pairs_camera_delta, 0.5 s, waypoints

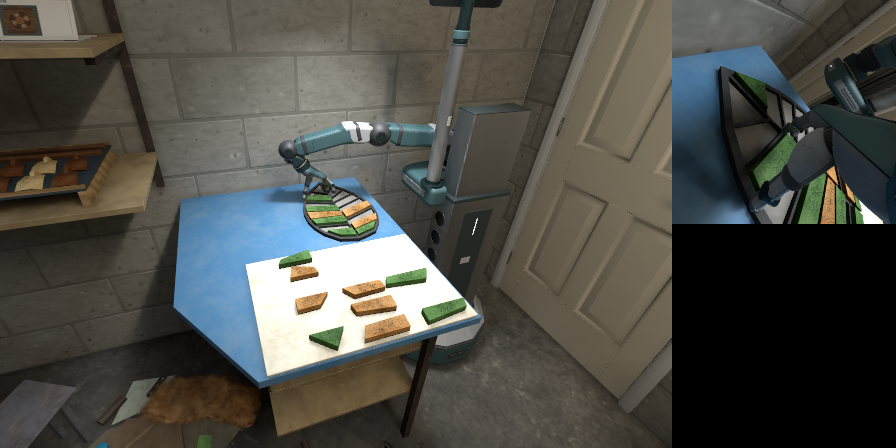R -77 -124 1436, 2 90 43, 95 -16 28, 96, tips 16 -13 123, 22 98 127, 4 106 125. Base. Camera 711, 2 -84 -54

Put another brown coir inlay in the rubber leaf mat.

position x=+1 y=-23 z=-14 rotation rx=+0.1 ry=+0.0 rz=+0.0 thumb thumb_x=+0 thumb_y=-1 thumb_z=+0 index index_x=+0 index_y=+8 index_z=-3 middle middle_x=+0 middle_y=+1 middle_z=+0 | base forward=+0 left=+0 turn_left=+0.0
